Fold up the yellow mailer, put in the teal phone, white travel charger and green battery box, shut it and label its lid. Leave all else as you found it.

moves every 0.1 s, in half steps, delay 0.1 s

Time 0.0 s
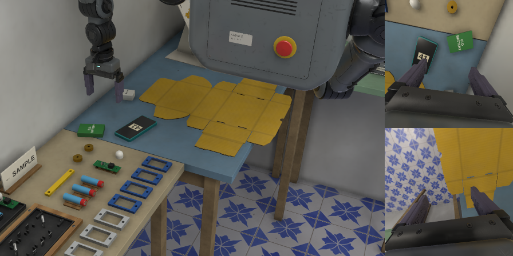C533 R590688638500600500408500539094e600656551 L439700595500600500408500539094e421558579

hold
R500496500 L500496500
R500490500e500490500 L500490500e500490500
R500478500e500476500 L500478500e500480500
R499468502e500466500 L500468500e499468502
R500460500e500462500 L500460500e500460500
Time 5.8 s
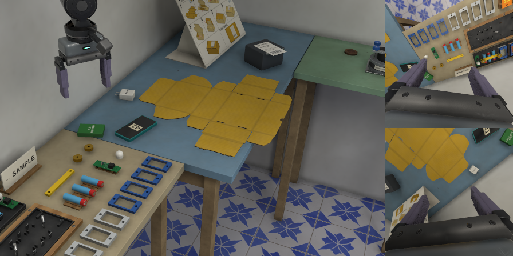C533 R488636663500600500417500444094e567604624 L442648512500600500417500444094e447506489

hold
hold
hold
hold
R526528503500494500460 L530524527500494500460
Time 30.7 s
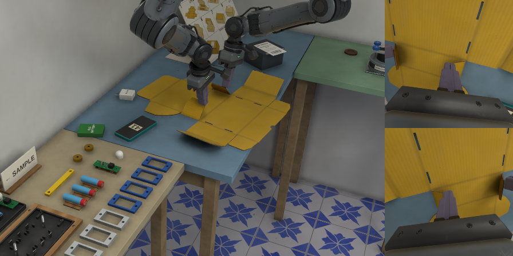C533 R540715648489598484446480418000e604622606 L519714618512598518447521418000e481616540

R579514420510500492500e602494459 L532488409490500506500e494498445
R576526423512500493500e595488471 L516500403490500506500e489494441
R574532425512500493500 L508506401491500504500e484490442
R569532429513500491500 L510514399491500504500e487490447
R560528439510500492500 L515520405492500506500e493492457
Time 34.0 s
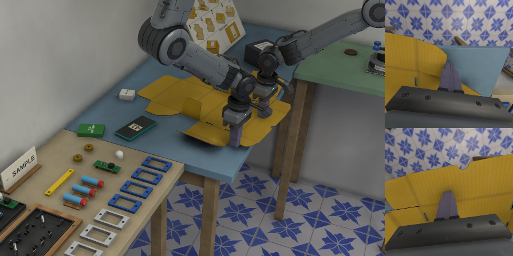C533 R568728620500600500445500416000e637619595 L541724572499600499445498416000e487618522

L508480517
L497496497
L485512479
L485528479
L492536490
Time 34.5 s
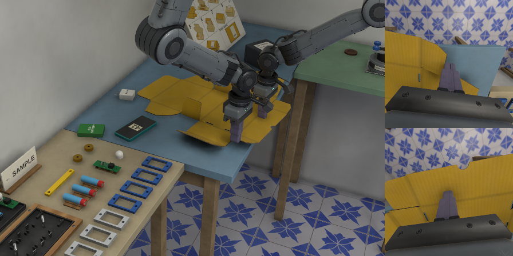C533 R568728620500600500445500416000e637619595 L541721571500600500445499416000e485617521

L498524499
hold
hold
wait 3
L497500497
hold
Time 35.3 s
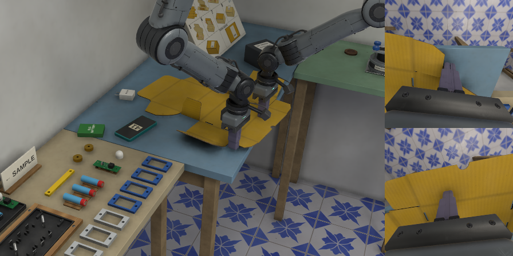C533 R568728620500600500445500416000e637619595 L540726570500600500446500416000e486617522

L499500498
hold
hold
L500508500
L499516502
L502512509502500499500
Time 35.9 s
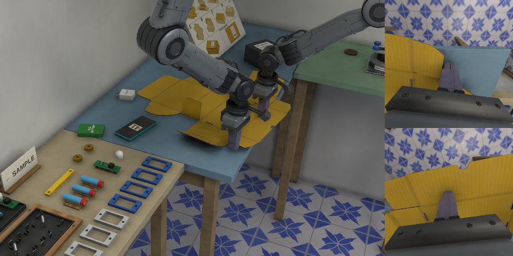C533 R568728620500600500445500416000e637619595 L540728570500600500446500416000e487617522

L507500514507500496500e493500511
L509486513512500493500
L508474515515500490500
L513466522518500488500
L517464529520500489500
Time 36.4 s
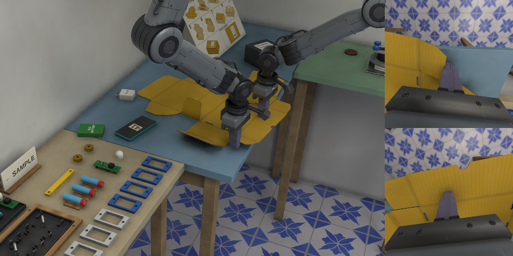C533 R568728620500600500445500416000e637619595 L541725573506599508445510417000e483616522

L525466538518500488500
L529472547513500491500
L534482552510500492500
L529490547507500496500e514508526
L525502544505500497500e520510532
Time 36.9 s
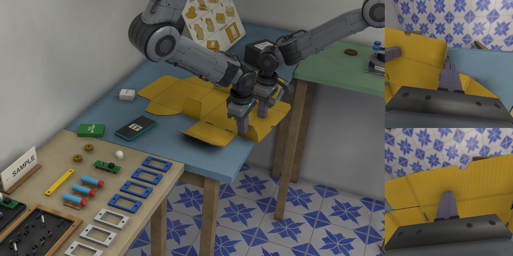C533 R568728620500600500445500416000e637619595 L548718583514597521447525419000e482616522

L526514542e529512532
L520526534502500499500
L516532527
L510532517
L504528509
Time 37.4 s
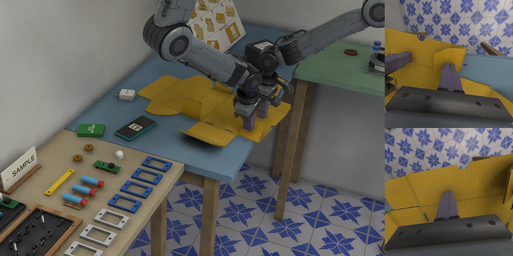C533 R568728620500600500445500416000e637619595 L555723593515596523447527420000e489619530

L501520502
L498512499
L498506499
L498506499
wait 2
R522488525 L498510499
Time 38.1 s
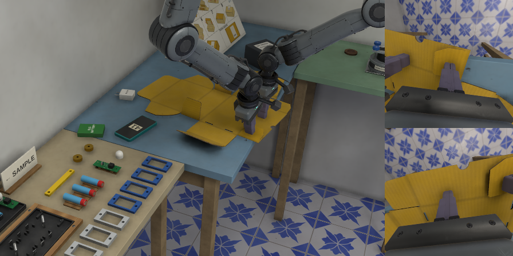C533 R568728620500600500445500416000e637619595 L555727594515596523447527420000e493620533

R546468552 L498514499
R562470577 L498514499
R562488585
R565496590
R564502587
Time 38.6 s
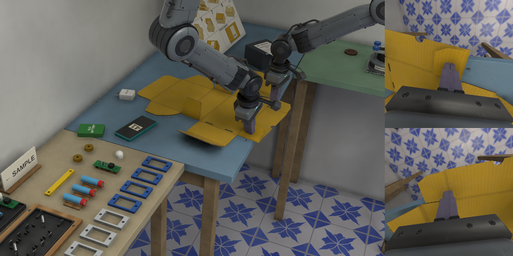C533 R582723637499600500445499416000e644617595 L555727594515596523447528420000e493620533

R553516572
R539530554
R519528528
R505518505
R493510488
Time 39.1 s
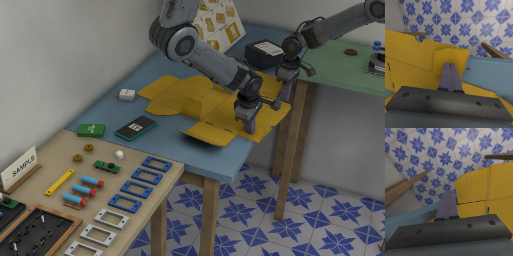C533 R593728651499600500445499416000e643617602 L555727594515596523447528420000e493620533

R488502482
R493496488
R496492493
R496484493
R494476490
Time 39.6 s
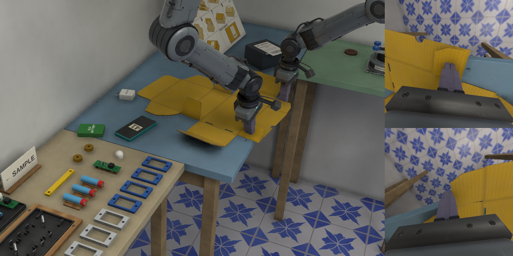C533 R591728649500600500445500416000e643617601 L555727594515596523447527420000e493620533

R493470488
R492470485
R488472482
R490476483
R503494505
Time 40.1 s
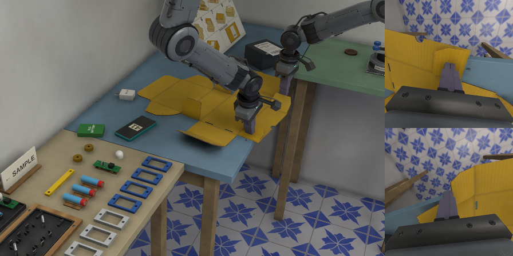C533 R590720647500600500445500416000e646616597 L555727594515596523447527420000e493620533

R518516526
R518534526
R507542512500500500500
R501528502
hold
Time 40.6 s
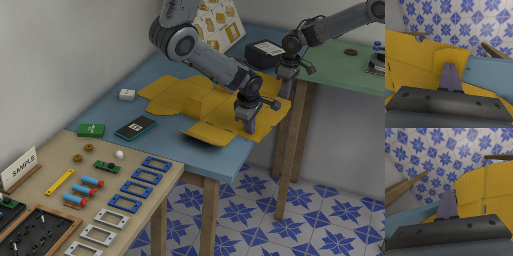C533 R592726651500600500445500416000e644617600 L555727594515596523447528420000e493620533

hold
hold
R500508500
R499516498
R496512493498500501500
R491500487493500504500
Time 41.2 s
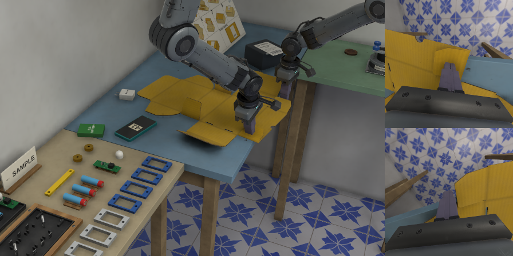C533 R592728650500600500445500416000e643617602 L555727594515596523447528420000e493620533

R491486487488500507500
R493476488485500508500
R488468482483500510500
R484466475482500512500
R480470468485500510500
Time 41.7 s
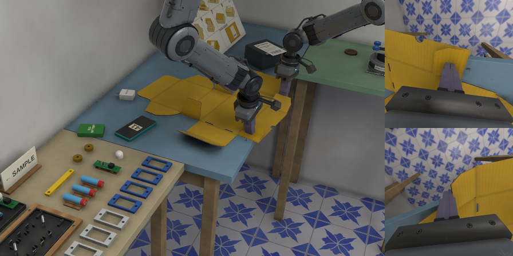C533 R590724647493599489446487417000e639618598 L555727594515596523447527420000e493620533

R475474460487500509500
R471484453490500506500
R472492451493500504500
R471504453495500503500
R474516458498500501500
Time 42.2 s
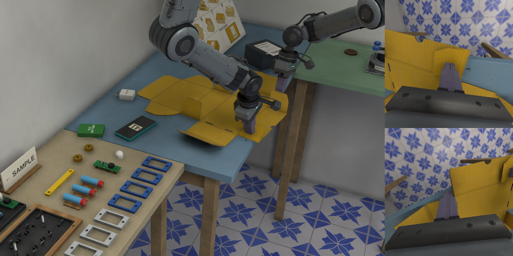C533 R583718636486597478447474419000e634619591 L555727594515596523447527420000e493620533

R478526465498500501500
R484532473
R490532483
R495528488
R497518495
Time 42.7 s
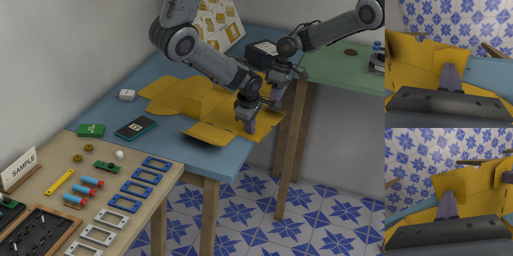C533 R577724628485596477447472420000e634619591 L555727594515596523447528420000e493620533

R499506498502500499500 L498508499498500501500
R499470496513500491500 L503474503485500508500
R498430493525500484500 L505434505475500516500e512504509
R501412502530500481500 L502408501470500519500e521504497
R507416512527500482500 L490412489472500519500
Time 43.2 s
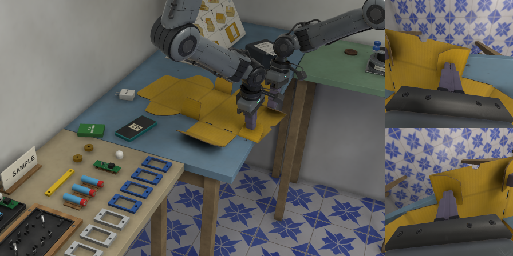C533 R577719627491599486446484417000e640617587 L556720594509599513446516417000e494620533

R506448510517500490500 L490444489482500514500
hold
hold
R498500501
hold
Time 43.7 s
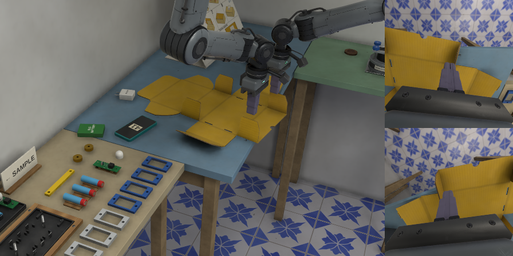C533 R578708628499600500445499416000e650613591 L554708593499600500445500416000e499621530

hold
R500500500
L501500502
hold
hold
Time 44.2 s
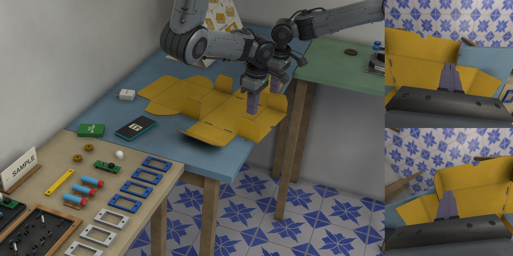C533 R578708628499600500445499416000e650613591 L555708593499600500445499416000e499621531

hold
R512502501503500503532 L474502536500544500540
R526502505506500508500 L447504573501588498540e479494571
R530502510508500510500 L438508591501602498540e472486598
R531502506508500510500 L446518585498604499540e473476611
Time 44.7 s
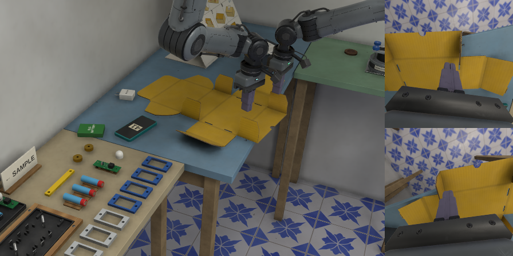C533 R580708628497600502445500416005e654612591 L549708601500600500421500438000e497621538

R531502502508500510500 L475544572498602499540e489468619
R528504505508500510500 L497566557500602500540
R517512505506500508500 L505570536500602500540
R504520501505500505500 L503560519500596500536
R496524501503500505500 L498542506500560500500
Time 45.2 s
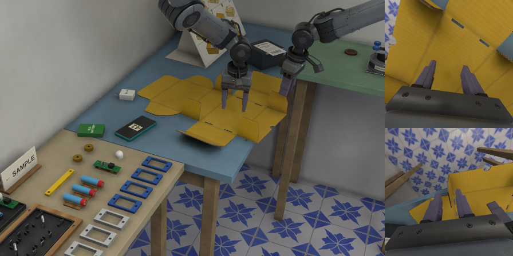C533 R588709630488599509445501416032e662606591 L544721618500600500405500531064e498613568

R495524503503500505500 L499526502
R495524503503500505500 L501522498
R498522501503500505500 L501520498
R498512501
hold
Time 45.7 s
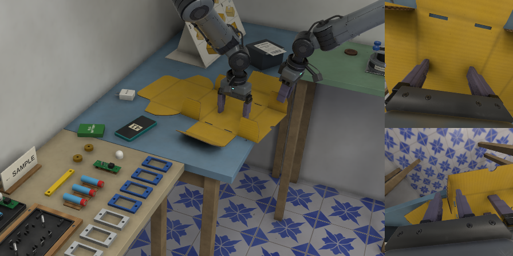C533 R586716630483598512445500416032e660607592 L543728620500600500417500555086e504611574

hold
hold
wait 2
R504498501
hold
R504500501
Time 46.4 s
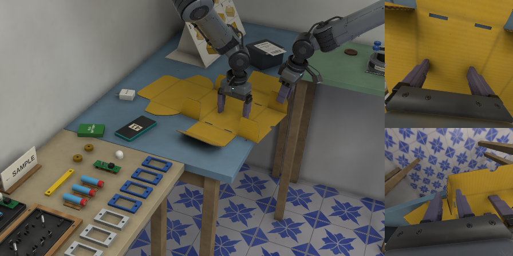C533 R586716631483598512445501416032e660608592 L543728620500600500417500555086e504611574

hold
hold
R502498501500500500497
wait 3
R502500501500500500497
hold
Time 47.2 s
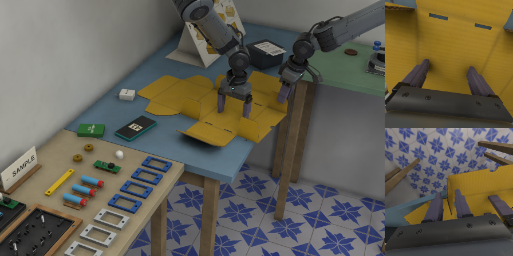C533 R586716631483598512445500416026e661607592 L543728620500600500417500555086e504611574

R502500501500500500497
hold
R502498501500500500497
hold
R501500502500500500497
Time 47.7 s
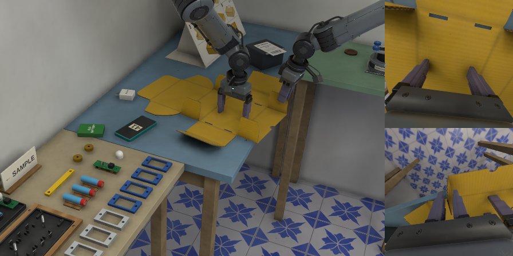C533 R586716630483598512445500416020e661607592 L543728620500600500417500555086e504611574

hold
R502500501500500500497
hold
R502500501501500498497
hold
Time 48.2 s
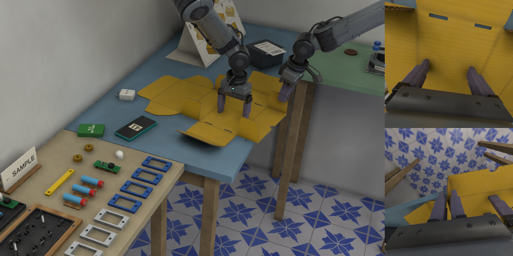C533 R586716631483598512445500416011e661607592 L543728620500600500417500555086e504611574

R502500501500500500497
hold
R504500501500500500497
hold
hold
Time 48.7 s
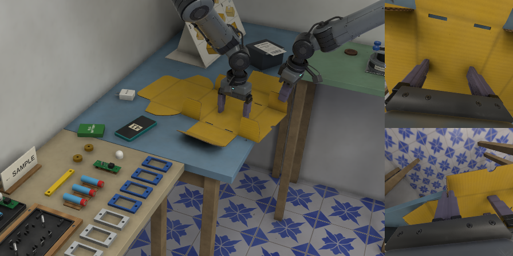C533 R586716630483598512445500416002e660608592 L543728620500600500417500555086e504611574

hold
R497492510499500496500
R489484518496498491500
R475476524493500486500
R464472528492500483507
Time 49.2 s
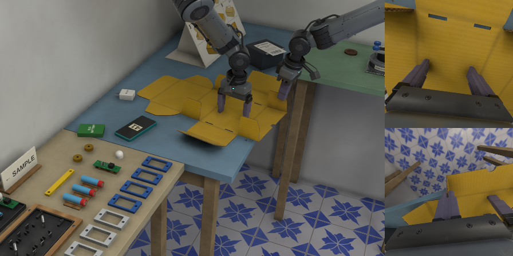C533 R585715632488599508446500416002e659609593 L543728620500600500416500554086e504611574

R452476533492500485500
R443482536490502485507
R434494538490504485500
R432508538490504483507 L503516490500504500500
R442522532489502480500
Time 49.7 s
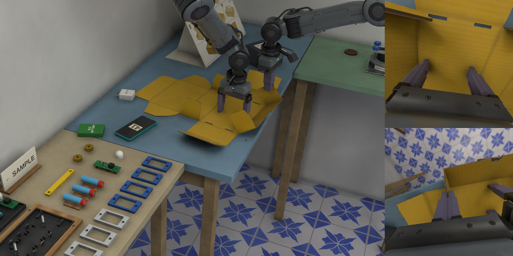C533 R573711640508600496447500415004e640618597 L543728621500600500416500554085e504611574

R449532528489502480500
R461538523490504483500
R476540512490502483500
R491530502495502488500
hold
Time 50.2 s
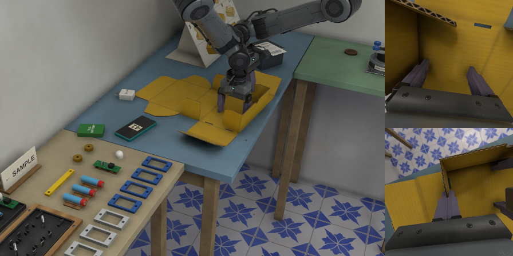C533 R561718647525596484446500416003e614622611 L543728621500600500416500554085e504611574

hold
hold
R511510490500500500529
hold
hold
hold
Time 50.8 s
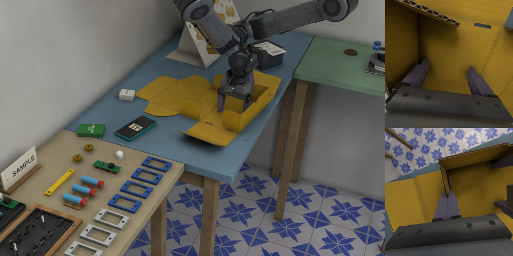C533 R561719647525596485446501416003e612622612 L543728621500600500416500554085e504611574

hold
R510510492
hold
hold
hold
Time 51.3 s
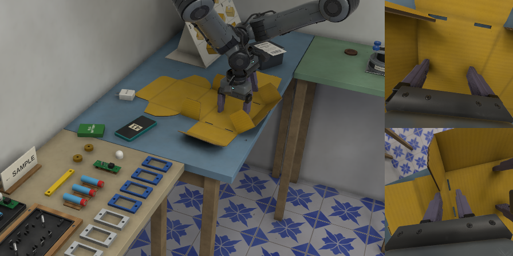C533 R562720647525596485446501416032e613622612 L543728621500600500416500554085e504611574

hold
R495482505501500502500
R481446516504498509500
R462436527507498512500
R443458536509498513500
R426478544509498513500
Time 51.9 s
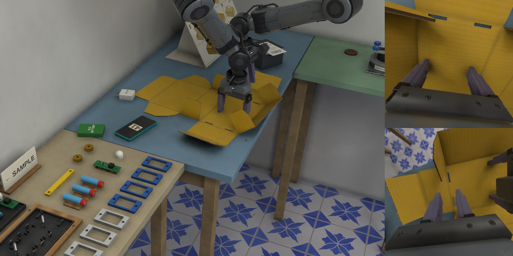C533 R557711650520597488446500416032e614622609 L543728621500600500416500554085e504611574

R421490547507498512500
R422500545507498514500
R424508544508498515500
R444524533509498513500
R471544517509498513500
